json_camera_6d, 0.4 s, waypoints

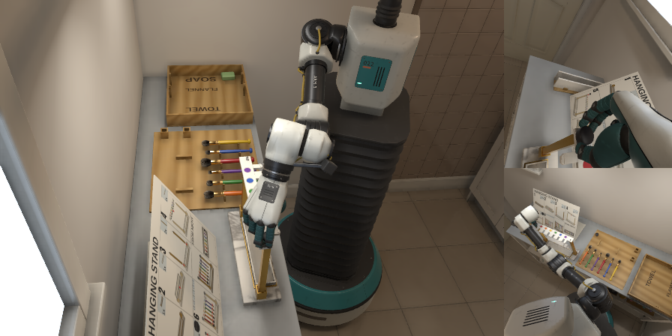R 36 149 958, -4 73 68, -37 62 -69, 21, tips 14 29 124, 24 64 126, 6 65 126, -10 40 65, -21 39 59. Base. Camera 1016, 6 -73 -68
{"arm": {"position": [0.036, 0.149, 0.958], "rotation": [0.927, 0.284, -0.246, -0.373, 0.618, -0.692], "gripper": 0.021, "thumb": [0.014, 0.029, 0.124], "index": [0.024, 0.064, 0.126], "middle": [0.006, 0.065, 0.126], "ring": [-0.010, 0.040, 0.065], "little": [-0.021, 0.039, 0.059]}, "base": [0.000, 0.000, 0.000]}

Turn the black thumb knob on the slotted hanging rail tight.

{"arm": {"position": [0.037, 0.150, 0.958], "rotation": [0.339, 0.657, -0.673, -0.939, 0.196, -0.282], "gripper": 0.006, "thumb": [0.017, 0.044, 0.121], "index": [0.023, 0.056, 0.124], "middle": [0.006, 0.056, 0.123], "ring": [-0.010, 0.040, 0.061], "little": [-0.020, 0.040, 0.055]}, "base": [0.000, 0.000, 0.000]}
